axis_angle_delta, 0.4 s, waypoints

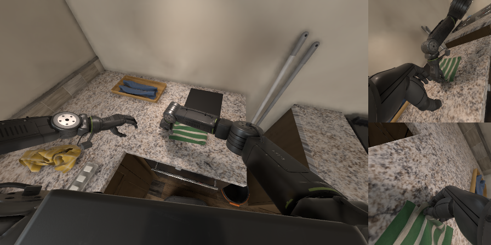R 496 128 937, 11 -32 -94, 21 93 -29, 0, tips 14 39 104, 19 46 107, 3 43 105, -11 38 102, -24 40 92. L 383 273 1086, 13 -29 -95, -67 68 -30, 47, tips 13 -9 104, 18 -69 105, 3 -70 105, -11 -70 102, -23 -72 92. Base. Head 6 54. Camera 126 10 1543, 58 6 -81, 10 -100 0

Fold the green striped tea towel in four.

right position: 0.0 0.1 -0.2; rotation: -0.97 0.23 0.00 3.2; thumb: 0.4 3.4 -2.3; index: -0.3 -2.5 -1.3; middle: 0.1 -1.0 -0.6; ring: 0.0 0.1 0.0; little: 0.0 0.1 0.0
left position: -0.1 0.7 0.1; rotation: 0.58 0.38 0.72 0.5; gripper: 4.7; thumb: 0.0 0.0 0.0; index: 0.0 0.1 0.0; middle: 0.0 0.0 0.0; ring: 0.0 0.1 0.0; little: 0.0 0.1 0.0
base: 0.0 0.0 0.0
head: -0.2 0.0
